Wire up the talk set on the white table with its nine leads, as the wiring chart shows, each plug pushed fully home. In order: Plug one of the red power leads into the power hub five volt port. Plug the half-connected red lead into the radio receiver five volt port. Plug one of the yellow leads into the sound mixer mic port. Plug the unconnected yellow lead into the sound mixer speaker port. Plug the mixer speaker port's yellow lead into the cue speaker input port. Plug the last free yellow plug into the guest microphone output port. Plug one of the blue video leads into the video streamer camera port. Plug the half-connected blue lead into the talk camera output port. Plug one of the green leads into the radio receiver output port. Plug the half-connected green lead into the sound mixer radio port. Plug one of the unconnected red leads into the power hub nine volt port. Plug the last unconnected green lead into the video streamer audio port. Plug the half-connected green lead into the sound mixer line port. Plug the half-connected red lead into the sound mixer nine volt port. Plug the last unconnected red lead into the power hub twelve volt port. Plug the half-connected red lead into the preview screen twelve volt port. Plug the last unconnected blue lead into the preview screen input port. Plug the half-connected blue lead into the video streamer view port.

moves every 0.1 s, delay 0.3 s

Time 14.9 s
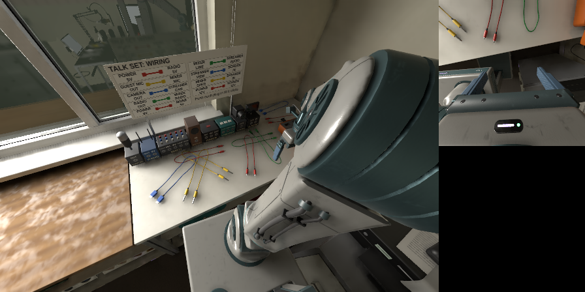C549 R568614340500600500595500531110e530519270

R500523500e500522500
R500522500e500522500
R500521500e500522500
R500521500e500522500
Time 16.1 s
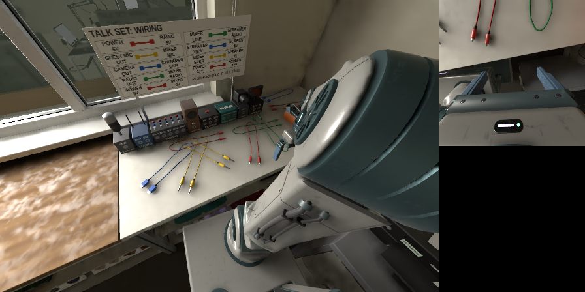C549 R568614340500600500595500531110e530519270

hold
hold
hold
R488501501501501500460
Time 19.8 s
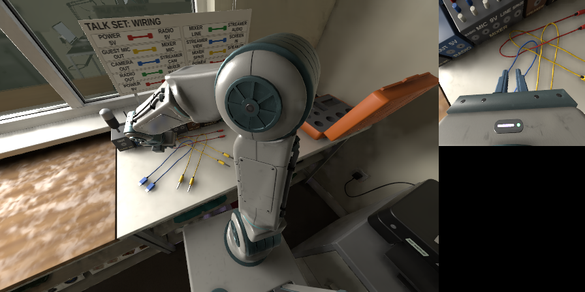C549 R446617354500588547600500501016e514521292

R499502506488516502500
R499502506488516502500
R499502506489517503500
R499503506489517503500
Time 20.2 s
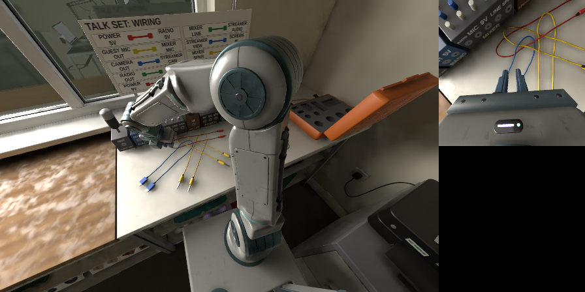C549 R446617356506593535599500483016e512522298

R499502506489516504500
R499502506490515505500
R500501504492513504500e503505514
R500501503494510503500
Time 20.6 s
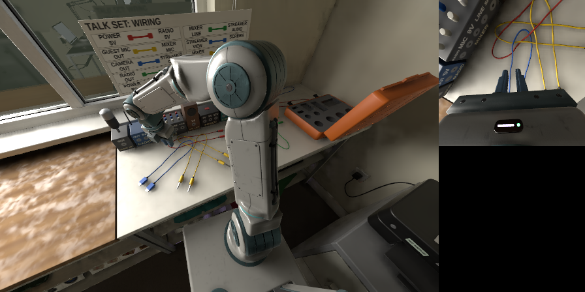C549 R445618358508598517592500461016e510525307

R500501502497506502500
R500500501499502501500
R500500500
hold
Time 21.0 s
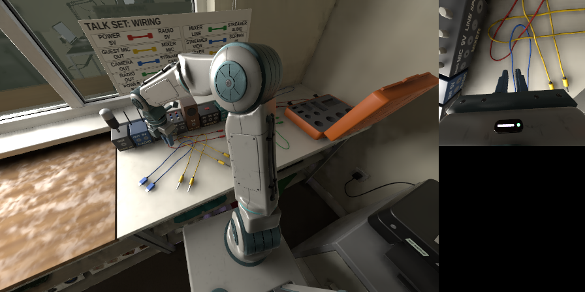C549 R445619360505600506584499446016e511527312

R500502500
R500512499500504500500
R500523498500508500500
R500531498500510500500
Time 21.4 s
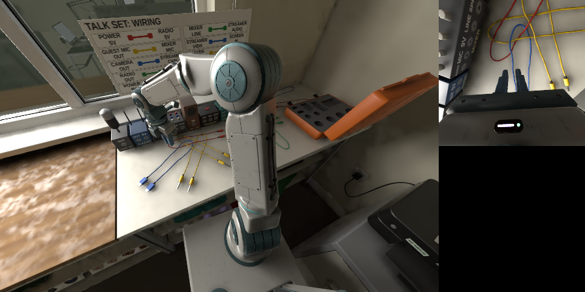C549 R445619360504600505584500445016e511527313

R501531498501509501500
R501526499
R500519499500502500500
R500510500
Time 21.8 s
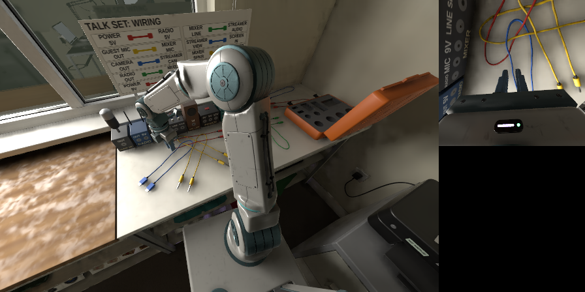C549 R445628360505600505577500437016e509529316

hold
R501500500
hold
hold
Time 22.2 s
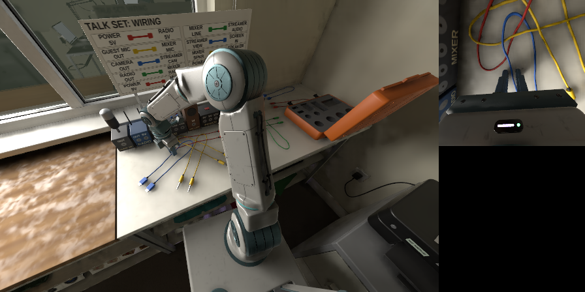C549 R445635360505600505575500434016e507530318

R500500500
R500501500
hold
hold
R500501500500500500484
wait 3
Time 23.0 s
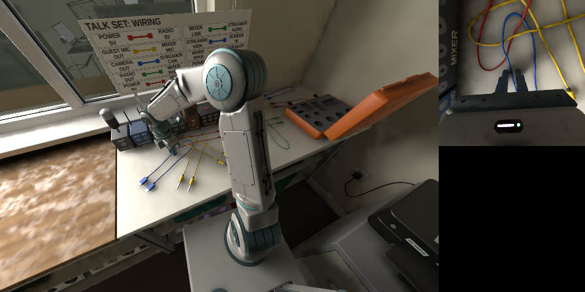C549 R445635360505600505575500434015e507530319

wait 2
R500494500
R500481501
R503465503501500502500
R509453506502500503500e518486476
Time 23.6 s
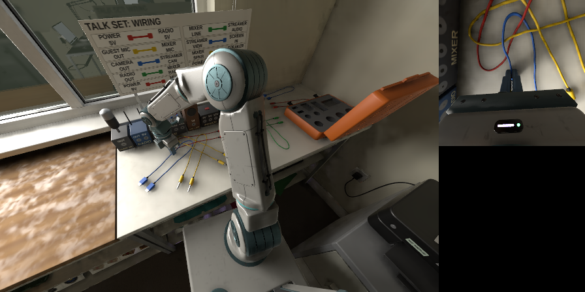C549 R445635360505600505575500434002e507530319

R513447508503500504500
R514445510504500504500
R514445510504500505500
R515445511503500505500
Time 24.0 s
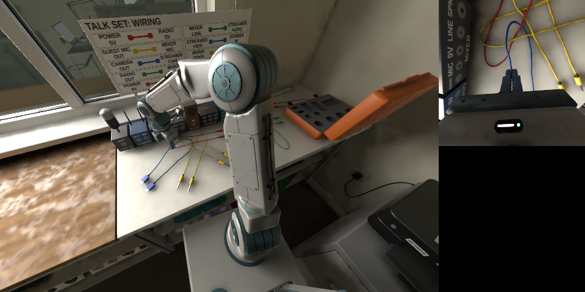C549 R447623361502600507575503434002e511527312

R515445511503500505500
R514445510504500505500
R513446509505500504500
R512447508504500504500
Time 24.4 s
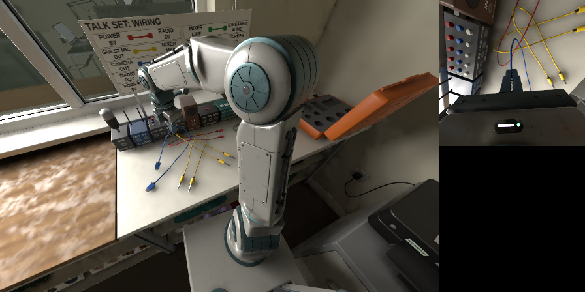C549 R453600365495599512575512435002e517522298

R510450507504501504500
R509452506504501503500
R507454505505500503500
R506454506505500503500
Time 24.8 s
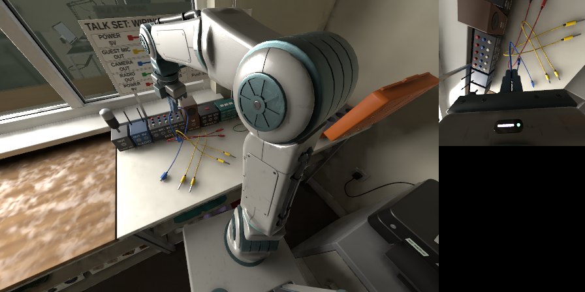C549 R458578368489598518574520436002e519520289

R506454505505501503500
R506454505505501502500
R506454504505501502500
R506454504505501503500
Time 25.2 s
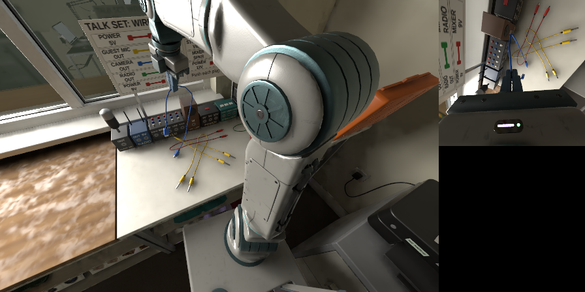C549 R461559370484596524572528437002e519519285

R505458504504501503500
R504464504504500502500
R502475503503500501500
R501488501
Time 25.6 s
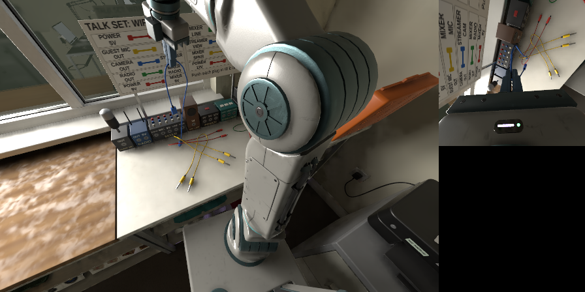C549 R464539372481593531570535438002e520519286

hold
hold
hold
hold
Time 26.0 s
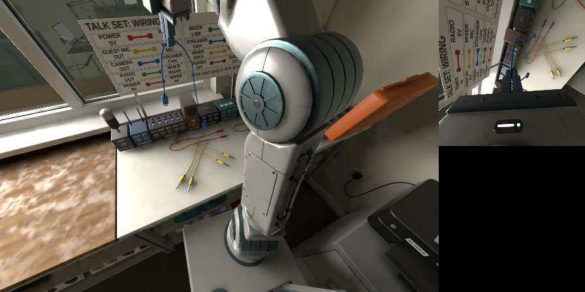C549 R465529373479591535569539440002e519520289

hold
hold
hold
hold
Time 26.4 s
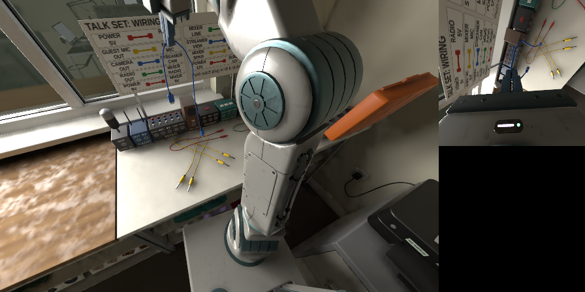C549 R465529373479591535569539439002e519520289

hold
hold
hold
hold
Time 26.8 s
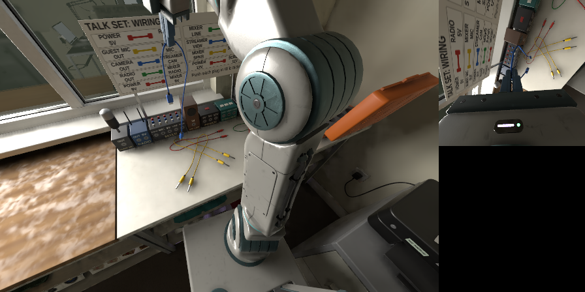C549 R465529373479591535569539439002e519520289

hold
hold
hold
hold
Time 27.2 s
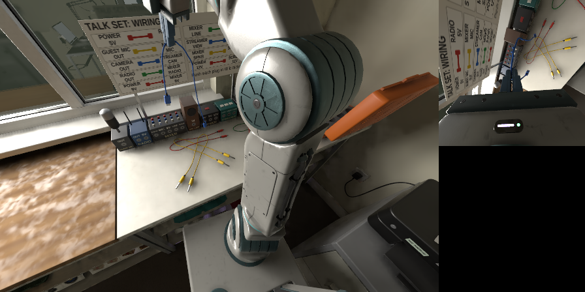C549 R465529373479591535569539439002e519520289

hold
hold
hold
hold
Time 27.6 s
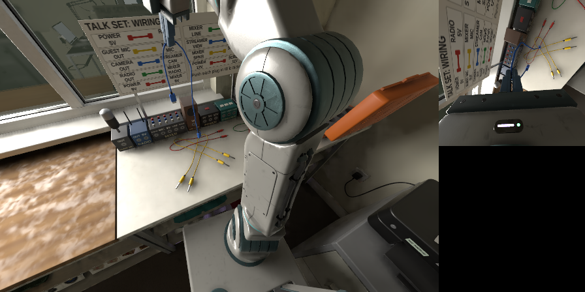C549 R465529373479591535569539439002e519520289

hold
hold
hold
hold
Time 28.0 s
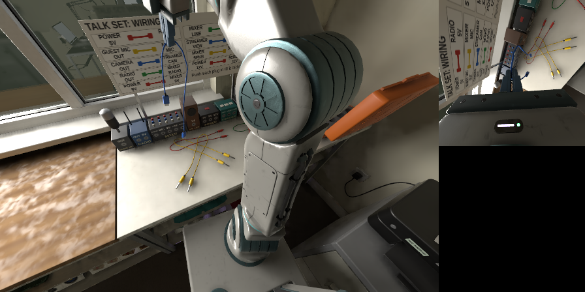C549 R465529373479591535569539439002e519520289

hold
hold
hold
hold
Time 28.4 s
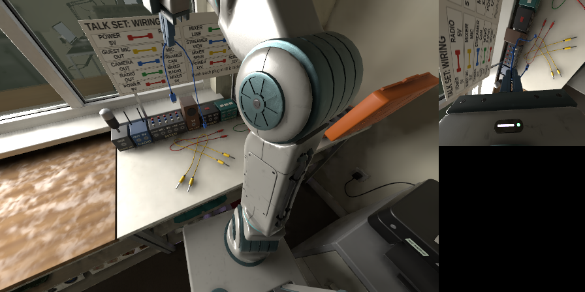C549 R465529373479591535569539439002e519520289

hold
hold
hold
hold
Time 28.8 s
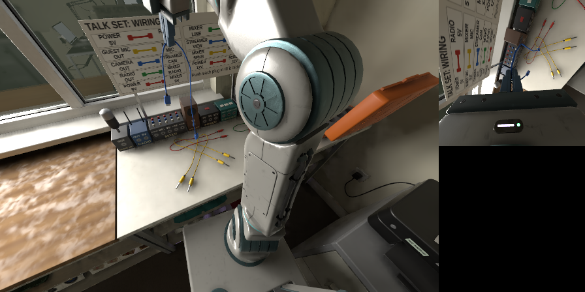C549 R465529373479591535569539439002e519520289

hold
hold
hold
hold
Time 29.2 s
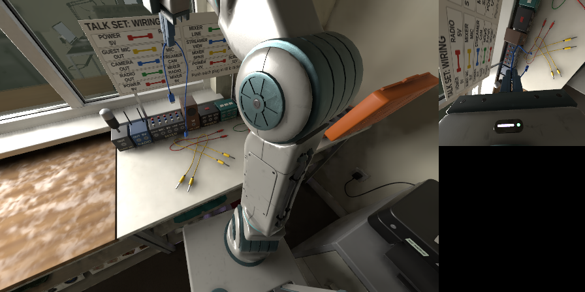C549 R465529373479591535569539439002e519520289

hold
hold
hold
hold
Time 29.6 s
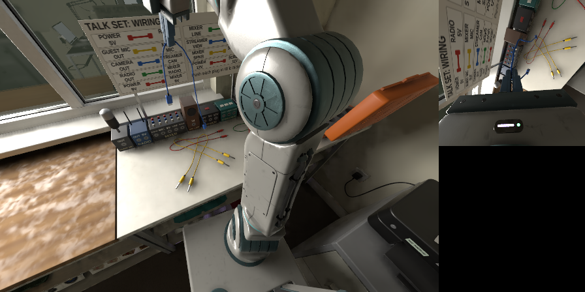C549 R465529373479591535569539439002e519520289

hold
hold
hold
hold
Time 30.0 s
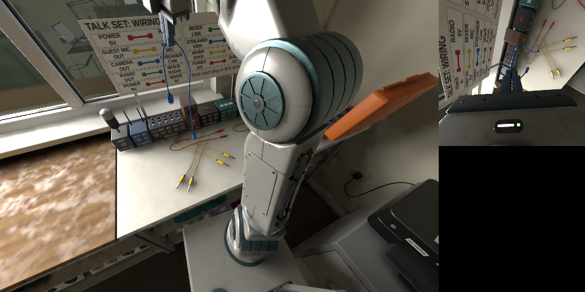C549 R465529373479591535569539439002e519520289

hold
hold
hold
hold
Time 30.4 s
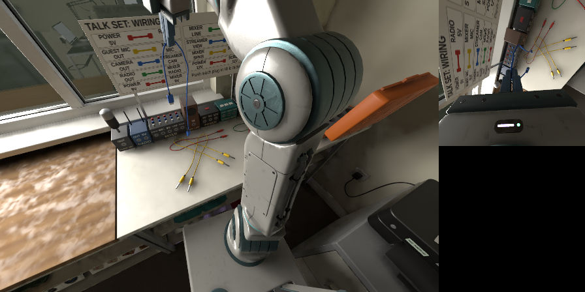C549 R465529373479591535569539439002e519520289

hold
hold
hold
hold
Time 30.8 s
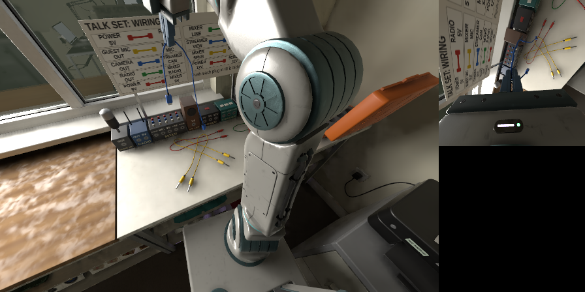C549 R465529373479591535569539439002e519520289

hold
hold
hold
hold
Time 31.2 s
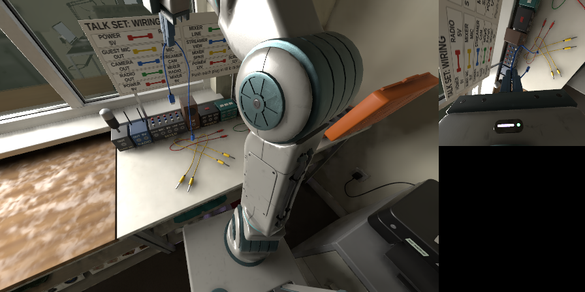C549 R465529373479591535569539439002e519520289

hold
hold
hold
hold
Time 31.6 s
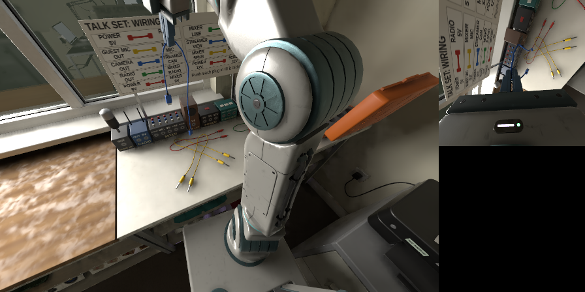C549 R465529373479591535569539439002e519520289

hold
hold
hold
hold
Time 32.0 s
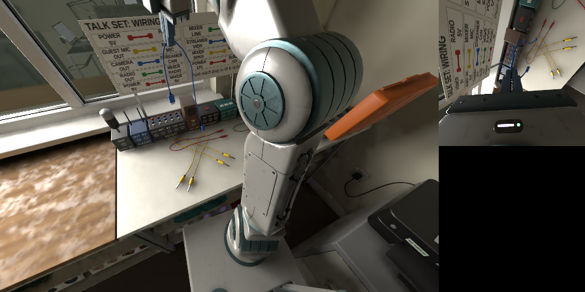C549 R465529373479591535569539439002e519520289

hold
hold
hold
hold
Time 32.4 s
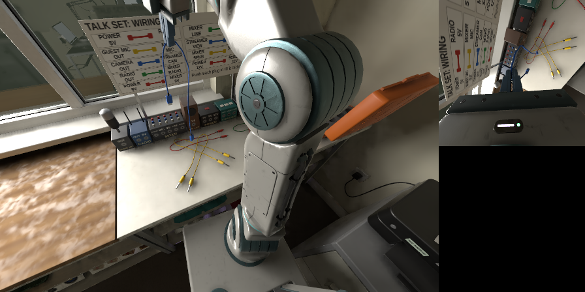C549 R465529373479591535569539439002e519520289

hold
hold
hold
hold
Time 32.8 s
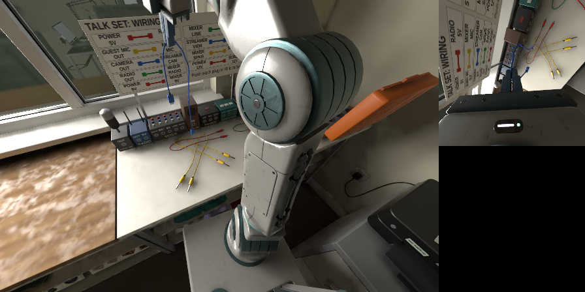C549 R465529373479591535569539439002e519520289

hold
hold
hold
hold
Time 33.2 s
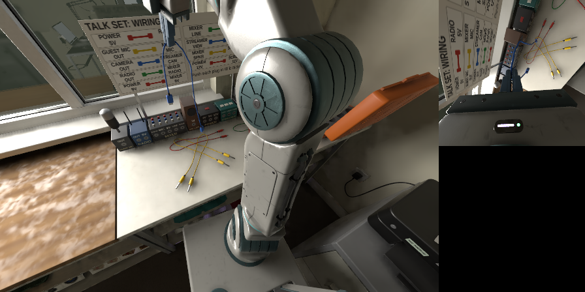C549 R465529373479591535569539439002e519520289

hold
hold
hold
hold
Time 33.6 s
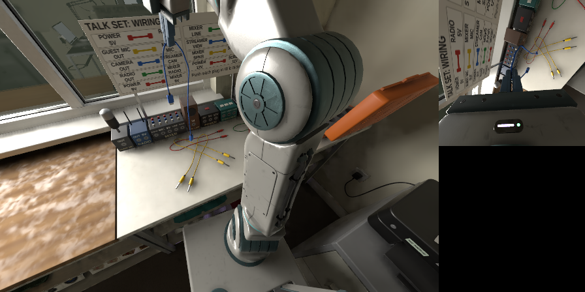C549 R465529373479591535569539439002e519520289

hold
hold
hold
hold
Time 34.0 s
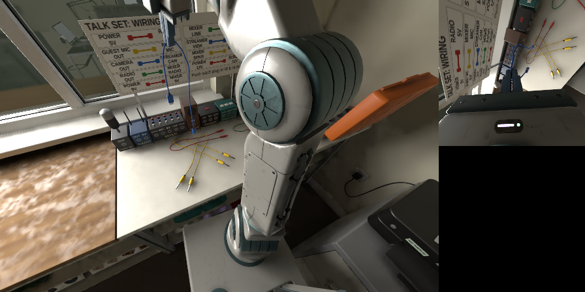C549 R465529373479591535569539439002e519520289

hold
hold
hold
hold
